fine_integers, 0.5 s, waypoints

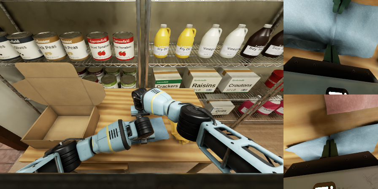R 493 9 818, -21 -1 -98, 8 -100 -1, 2. L 385 -6 817, 22 1 -98, 8 -100 0, 2. Base. Head 0 44. Camera 106 0 1439, 72 0 -69, 0 -100 0
49310,857,81751,31197,1317,-3261,229,38454,-575,81720,-31145,-1296,-3408,206,0,0,0,14,7676

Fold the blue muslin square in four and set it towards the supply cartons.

49264,898,84753,31104,1309,-3257,430,38447,-466,84623,-31147,-1295,-3384,274,-1,1,0,14,7666
